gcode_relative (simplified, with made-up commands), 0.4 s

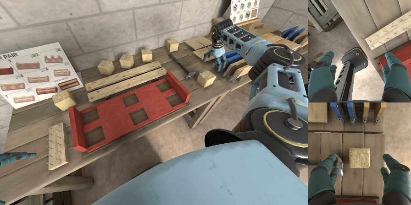R 480 -663 149, 1 -34 -94, -100 -3 0, 106, tips 19 -61 131, 19 61 131, -19 61 132, -19 -61 131. L 338 364 159, 0 0 -100, 84 -54 0, 112, tips 19 66 131, 19 -66 131, -19 -66 131, -19 66 131. Base. Head -28 55. Camera 116 -35 588, 50 -27 -82, -47 -88 0

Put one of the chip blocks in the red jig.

T1 G91 G1 X0.4 Y-0.3 Z-13.0
